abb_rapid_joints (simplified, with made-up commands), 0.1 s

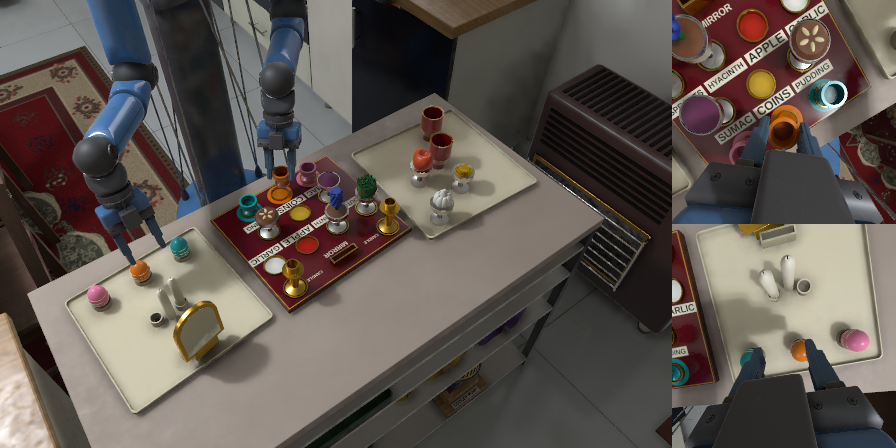R joints 36 -6 110 12 -89 -35, 411 -404 101, 34 0 -94, 0 -100 0, 58. L joints -40 -3 105 1 -82 -4, 393 -49 84, 24 -23 -94, -69 -72 0, 40. Torso joints 716. Base. Camera 1229 -521 1029, -51 38 -77, 62 78 -2
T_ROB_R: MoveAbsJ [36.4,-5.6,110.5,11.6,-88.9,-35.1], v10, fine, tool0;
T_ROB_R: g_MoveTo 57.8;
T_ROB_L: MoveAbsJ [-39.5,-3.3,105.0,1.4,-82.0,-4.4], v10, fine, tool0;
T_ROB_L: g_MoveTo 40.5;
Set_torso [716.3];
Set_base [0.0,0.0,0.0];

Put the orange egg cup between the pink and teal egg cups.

T_ROB_R: MoveAbsJ [40.5,-5.2,108.4,12.7,-87.7,-39.4], v200, fine, tool0;
T_ROB_L: MoveAbsJ [-40.6,-3.4,103.3,1.2,-79.7,-3.9], v100, fine, tool0;
T_ROB_L: g_MoveTo 35.7;
Set_base [-0.1,0.0,0.0];
